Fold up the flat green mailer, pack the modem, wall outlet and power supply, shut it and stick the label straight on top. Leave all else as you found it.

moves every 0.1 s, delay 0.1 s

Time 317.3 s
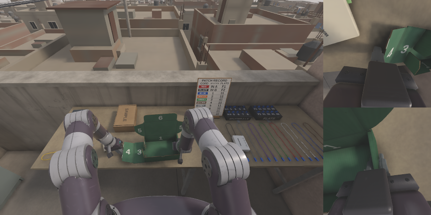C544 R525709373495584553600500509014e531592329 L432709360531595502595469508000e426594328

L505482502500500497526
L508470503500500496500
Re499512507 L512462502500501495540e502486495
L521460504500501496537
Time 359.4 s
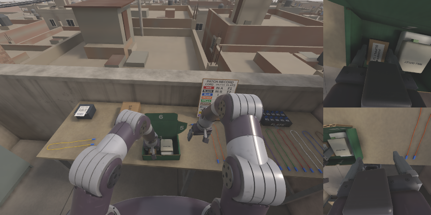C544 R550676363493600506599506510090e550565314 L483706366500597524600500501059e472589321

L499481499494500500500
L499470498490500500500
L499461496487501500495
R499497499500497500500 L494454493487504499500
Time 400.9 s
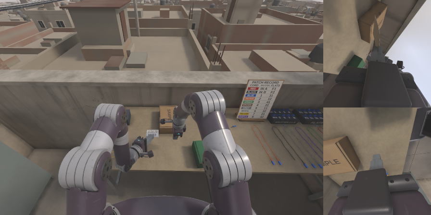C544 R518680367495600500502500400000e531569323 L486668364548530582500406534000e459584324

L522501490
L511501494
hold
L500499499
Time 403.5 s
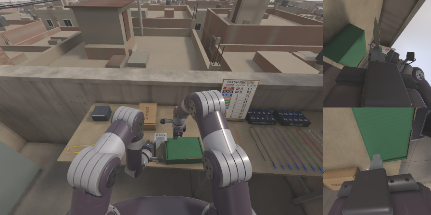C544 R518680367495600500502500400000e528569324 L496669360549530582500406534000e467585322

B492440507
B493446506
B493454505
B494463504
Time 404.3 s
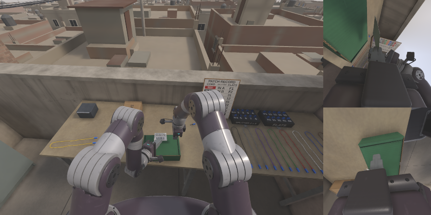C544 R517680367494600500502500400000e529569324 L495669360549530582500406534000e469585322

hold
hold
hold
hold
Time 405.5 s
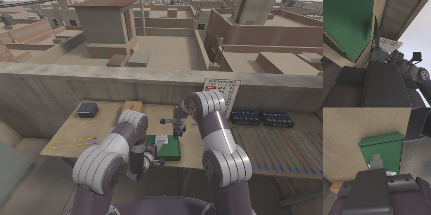C544 R518680367495600500502500400000e531569323 L498675358549529582500406534000e473590322

R499499499 L500516492
R494501500 L500515491
R486503501 L500515492
R477506502 L500514493
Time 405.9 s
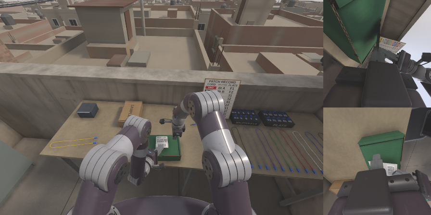C544 R516681367495600500502500400000e531569323 L498682355549530582500406534000e476598324

R471507502500501500500 L499513494
R470508502 L499508496
R472509502
R476510500
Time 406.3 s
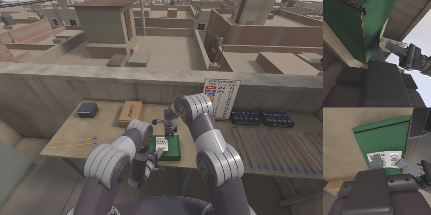C544 R505684368495600500501500400000e524574324 L498687354549529582500406534000e477605324

R480510499
R486510499
R492511499
R497511499
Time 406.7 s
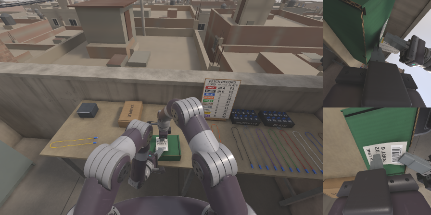C544 R498689369495600500501500400000e519579326 L498687354549530582500406534000e477605324

R499510499
R500506499
hold
hold
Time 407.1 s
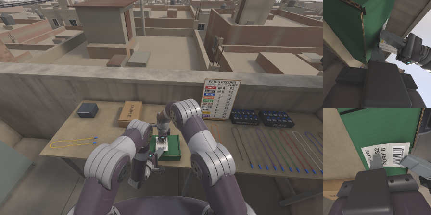C544 R497692369495600500501500400000e518582327 L498687354549530582500406534000e477605324

L500499499500500500513
hold
hold
hold
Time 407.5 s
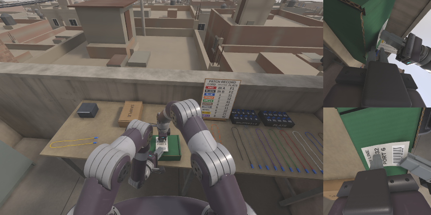C544 R497692369495600500501500400000e518582327 L498687354549530582500406534013e477605324

L498497496
L495496490
L489493486500500500506
L483490484
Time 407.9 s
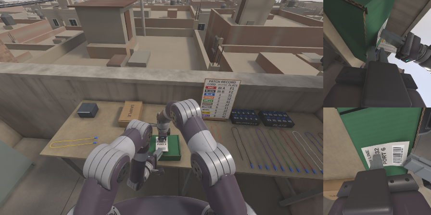C544 R497692369495600500501500400000e518582327 L497686351549530582500406534013e477604324

R500498498 L474488489500500500524
R500493497 L465485499
R500488492 L458483506500500499524
R500487484 L454482509
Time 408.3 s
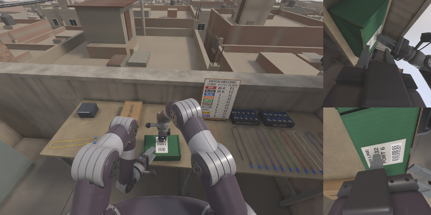C544 R497691368495600500501500400000e518581326 L484681348549530582500406535056e463601326

R500492479 L455482509501500499519
R501498479 L459483507
R501503484 L468487506500500500508
R501508491 L477491505
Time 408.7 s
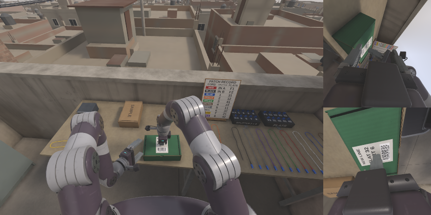C544 R498688360495600501501501400000e518575323 L466674352549529582499406534093e434593324

R501511496 L487494504
R501511498 L495497502
R501508499
hold
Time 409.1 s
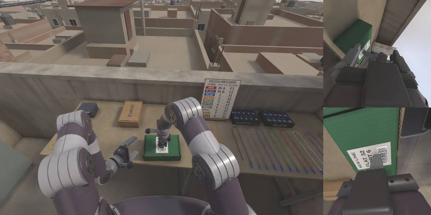C544 R497692359495600500501500400000e517577323 L461672353549530582499406535093e426589320

L501499499
hold
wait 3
L502499500
hold
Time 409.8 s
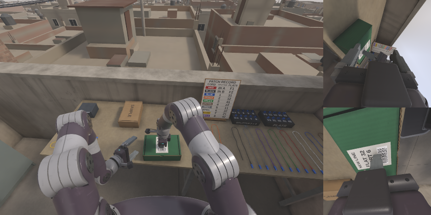C544 R497692359495600501501501400000e517577324 L461672354549530582499406535093e426589321

hold
hold
R503496499
R506486499499500501510
R513473499500500501508
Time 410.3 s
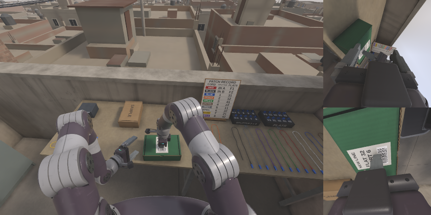C544 R498692359495600500501500400000e517577323 L461672354549530582499406535093e427588321

R520465499500500500531 L501499498
R533468498
R545475498500500500540
R552481498500500500529
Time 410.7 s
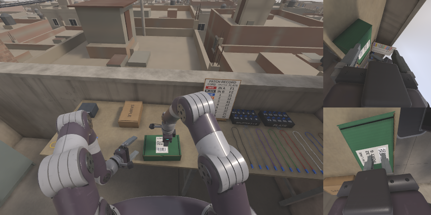C544 R506680359495600500501500400031e524567319 L461672354549530582499406535093e426589321

R553484498500500499534
R550486498
R545487498499500499510
R535490498
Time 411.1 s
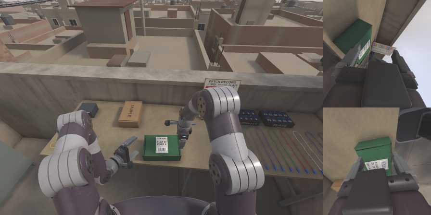C544 R526673358494600501501501400084e537560316 L461672354549530582499406535093e426589321

R525494498
R513497499
hold
hold
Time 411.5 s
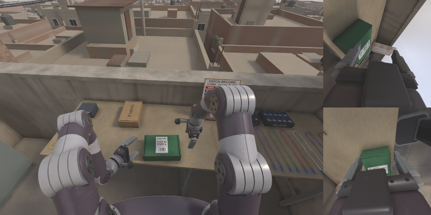C544 R537670358494600500501500400094e543558315 L461672354549530582499406535093e426589321

R500499499
hold
hold
hold
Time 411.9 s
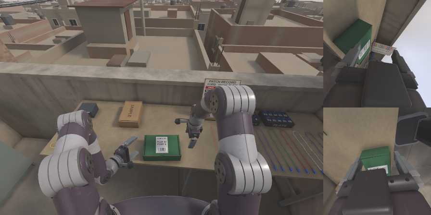C544 R537670358495600500501500400094e543558315 L461672354549530582499406535093e426589321

hold
hold
hold
hold
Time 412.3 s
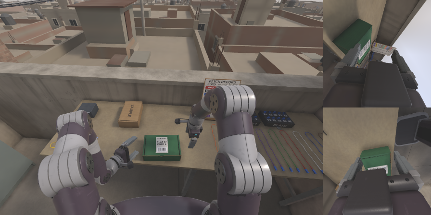C544 R537670358495600500501500400094e543558315 L461672354549530582499406535093e426589321

hold
hold
hold
hold
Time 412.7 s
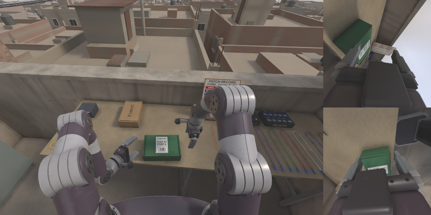C544 R537670358495600500501500400094e543558315 L461672354549530582499406535093e426589321

done
